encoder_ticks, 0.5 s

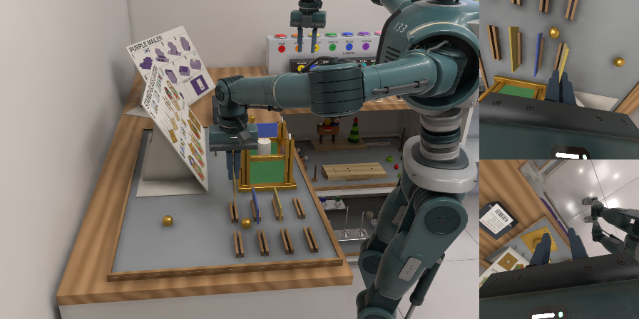R joints 122 71 -108 115 -75 97 -46, 382 -326 285, 0 0 -100, -100 1 0, 32. L joints 99 56 -113 99 -87 74 -28, 467 294 128, 0 0 -100, 94 34 0, 3. Torso joints 488. Base. Camera 206 1215 665, 23 -86 -46, -97 -25 -1
3437,2859,821,3361,1189,3151,1522,32,3180,2680,762,3178,1057,2891,1731,3,488,0,0,2048

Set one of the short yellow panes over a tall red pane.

3438,2859,822,3359,1191,3154,1520,32,3251,2651,773,3188,1111,2948,1757,0,486,0,0,2048
